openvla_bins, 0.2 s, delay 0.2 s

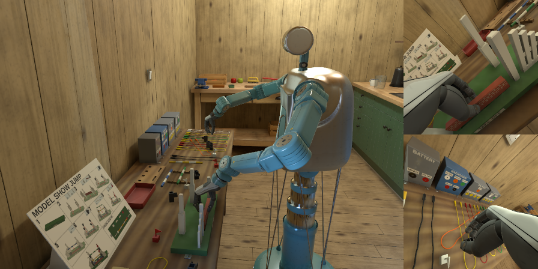R 53 -16 1925, 1 95 30, -60 -23 76, 20, tips 15 29 124, 21 64 126, 4 64 126. L 15 304 1250, 4 96 28, 99 0 -13, 9, tips 15 -33 124, 22 -57 126, 4 -58 125. Base. Camera 725, -1 -95 -30

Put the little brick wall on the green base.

128 128 128 128 128 128 55 128 128 128 128 128 128 128 128 128 128 131 129 128 128 128 0 128 128 128 128 128 128 128 128 128 128 128 128
